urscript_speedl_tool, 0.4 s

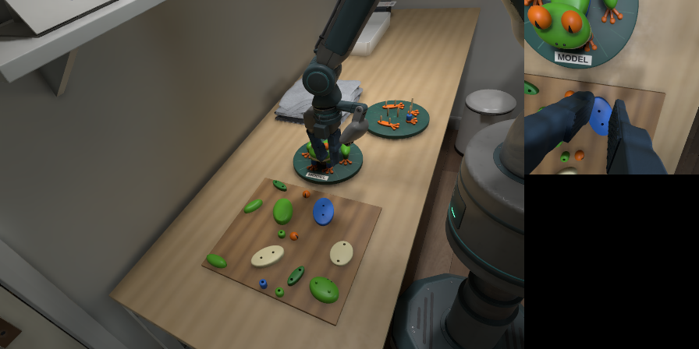R 83 601 696, 5 100 -3, 79 -6 -61, 22. Base. Camera 748, -12 66 74, 98 18 0

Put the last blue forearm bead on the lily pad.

speedl(in_tool([-0.238, -0.011, 0.030, 0.00, 0.00, 0.00]), a=5)
rq_move(194)
set_base([0.000, 0.000, 0.000])
